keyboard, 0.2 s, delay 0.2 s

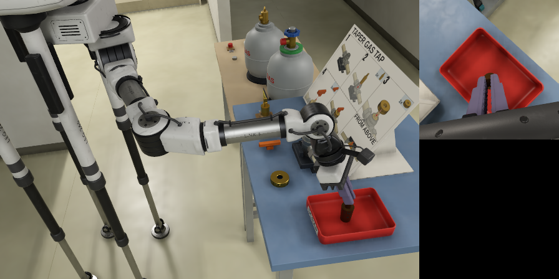R 265 697 575, 38 90 -21, -48 -1 -88, 8. Base. Camera 784, -6 64 76, 100 10 0

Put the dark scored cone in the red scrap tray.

> z16
